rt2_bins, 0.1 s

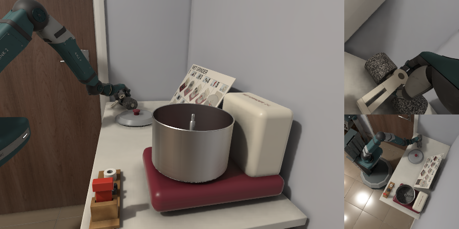R 470 534 829, 37 43 -82, 49 66 57, 24, tips 16 26 125, 23 68 126, 4 63 125. Base. Camera 556 -628 1149, 15 93 -33, 99 -14 4

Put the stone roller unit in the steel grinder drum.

0 130 129 130 123 139 124 231 128 128 128 128 128 128 128 128 128 128 128 128
